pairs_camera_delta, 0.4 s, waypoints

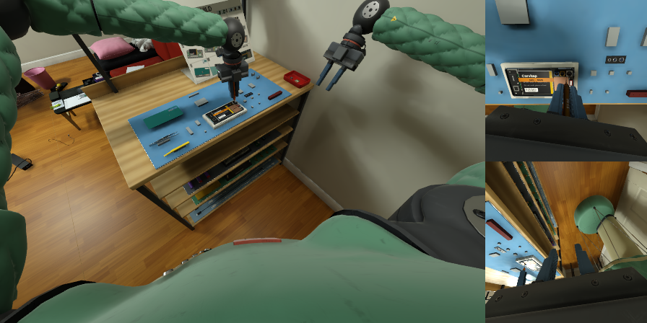R 305 -287 605, -39 74 55, 62 65 -44, 34. L -36 -291 694, 0 55 83, 91 -35 23, 12. Base. Camera 504, 0 -55 -83

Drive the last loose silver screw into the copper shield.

R: position x=+0 y=+0 z=+0 | L: position x=+0 y=+1 z=+2 rotation rx=-0.1 ry=+28.2 rz=+43.5 grip=-12 | base forward=+0 left=+0 turn_left=+0.0
